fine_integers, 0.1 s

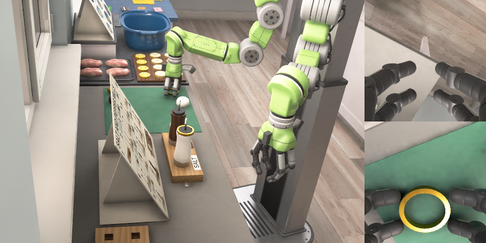R 328 -322 0, 0 0 -100, 52 86 0, 48, tips 19 -32 130, 18 32 130, -18 32 130, -18 -32 130. L 383 501 197, 0 0 -100, -26 97 0, 21, tips 18 18 147, 18 -18 147, -18 -18 146, -18 18 147. Base. Camera 994 1253 887, -36 -78 -51, -92 37 8
32759,-32196,36,8400,30270,-58,4776,1896,-3192,13042,1842,3184,12990,-1842,3165,12989,-1842,-3170,13003,38342,50149,19686,4140,-31096,-17,2085,1834,1846,14662,1842,-1839,14690,-1842,-1792,14639,-1842,1805,14662,0,0,0

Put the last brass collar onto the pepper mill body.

32704,-32211,-96,8397,30283,-69,4180,1839,-2691,13043,1842,2634,13089,-1842,2664,13090,-1842,-2670,13103,38384,50107,19700,4139,-31093,-27,2117,1833,1831,14658,1842,-1877,14617,-1842,-1731,14638,-1842,1786,14658,0,-11,-2
